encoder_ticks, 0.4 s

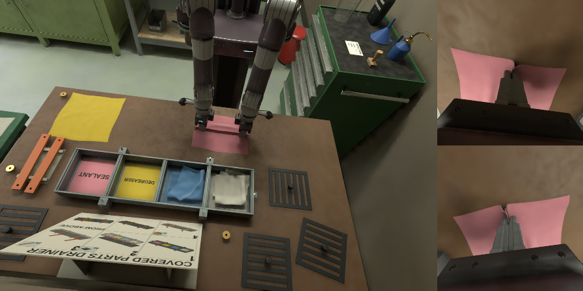R joints -15 43 36 84 0 18 -72, 436 -90 13, 1 0 -100, -100 5 -1, 3. L joints -15 46 30 86 -1 18 -77, 442 90 13, 0 0 -100, 100 -5 0, 3. Torso joints 807. Base. Camera 1019 -28 812, -53 2 -85, -9 99 8
1880,2536,2454,2998,2046,2248,1229,3,1881,2576,2385,3029,2035,2248,1170,3,807,0,0,2048

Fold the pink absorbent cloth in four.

1879,2532,2454,3001,2048,2249,1228,2,1882,2572,2385,3032,2036,2249,1167,2,807,0,0,2048
